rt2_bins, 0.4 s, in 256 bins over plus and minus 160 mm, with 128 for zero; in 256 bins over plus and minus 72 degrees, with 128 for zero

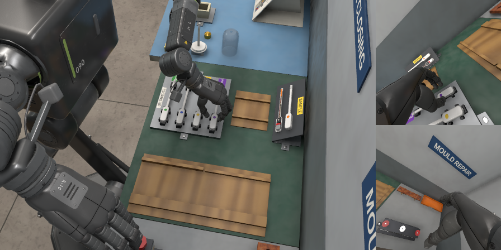R 311 -383 494, 0 0 -100, 100 0 0, 96, tips 15 -12 123, 21 106 124, 4 106 125, -13 107 122, -28 104 102. L 309 210 54, 7 1 -100, -98 -18 -7, 26, tips 15 -26 124, 24 -67 125, 6 -68 125, -10 -40 65, -21 -39 59. Base. Camera 532 -590 1102, -22 56 -80, 93 36 0

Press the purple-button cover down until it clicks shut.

0 128 128 128 128 128 128 0 128 128 128 128 128 128 128 128 128 128 128 128 128 128 128 128 128 122 128 130 128 182 128 128 128 128 128 128 128 128 128 128 129 129 128 128 128 128 128 128
